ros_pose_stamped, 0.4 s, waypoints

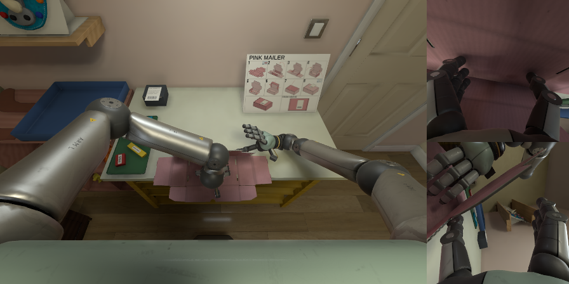R 521 -116 137, -15 96 21, 3 -21 98, 126, tips 0 -76 145, 23 74 146, 0 74 146, -23 74 146. L 453 2 25, 51 0 -86, -14 99 -8, 107, tips 0 63 145, 23 -63 146, 0 -61 147, -23 -61 146. Base. Head 0 55. Camera 121 -2 711, 57 0 -82, 0 -100 0
right_pose: {position: {x: 0.5212, y: -0.1165, z: 0.1369}, orientation: {x: 0.052, y: -0.625, z: -0.777, w: 0.059}}
right_gripper: {position: 0.1261}
right_thumb: {thumb_x: 0.0000, thumb_y: -0.0757, thumb_z: 0.1451}
right_index: {index_x: 0.0230, index_y: 0.0742, index_z: 0.1464}
right_middle: {middle_x: 0.0000, middle_y: 0.0742, middle_z: 0.1464}
right_ring: {ring_x: -0.0230, ring_y: 0.0742, ring_z: 0.1464}
left_pose: {position: {x: 0.4527, y: 0.0021, z: 0.0250}, orientation: {x: -0.076, y: 0.962, z: -0.021, w: 0.263}}
left_gripper: {position: 0.1066}
left_thumb: {thumb_x: 0.0000, thumb_y: 0.0631, thumb_z: 0.1450}
left_index: {index_x: 0.0230, index_y: -0.0634, index_z: 0.1460}
left_middle: {middle_x: 0.0000, middle_y: -0.0612, middle_z: 0.1467}
left_ring: {ring_x: -0.0230, ring_y: -0.0612, ring_z: 0.1465}
base: {forward: 0.0000, left: 0.0000, turn_left: 0.000}
head: {pan: -0.002, tilt: 0.960}

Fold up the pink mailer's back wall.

right_pose: {position: {x: 0.5872, y: -0.1233, z: 0.1290}, orientation: {x: 0.032, y: -0.637, z: -0.769, w: 0.040}}
right_gripper: {position: 0.1260}
right_thumb: {thumb_x: 0.0000, thumb_y: -0.0806, thumb_z: 0.1427}
right_index: {index_x: 0.0230, index_y: 0.0735, index_z: 0.1466}
right_middle: {middle_x: 0.0000, middle_y: 0.0735, middle_z: 0.1466}
right_ring: {ring_x: -0.0230, ring_y: 0.0735, ring_z: 0.1466}
left_pose: {position: {x: 0.4565, y: 0.0042, z: 0.0088}, orientation: {x: -0.075, y: 0.973, z: -0.027, w: 0.216}}
left_gripper: {position: 0.0915}
left_thumb: {thumb_x: 0.0000, thumb_y: 0.0534, thumb_z: 0.1474}
left_index: {index_x: 0.0230, index_y: -0.0516, index_z: 0.1490}
left_middle: {middle_x: 0.0000, middle_y: -0.0609, middle_z: 0.1473}
left_ring: {ring_x: -0.0230, ring_y: -0.0609, ring_z: 0.1465}
base: {forward: 0.0000, left: -0.0001, turn_left: 0.000}
head: {pan: -0.003, tilt: 0.960}
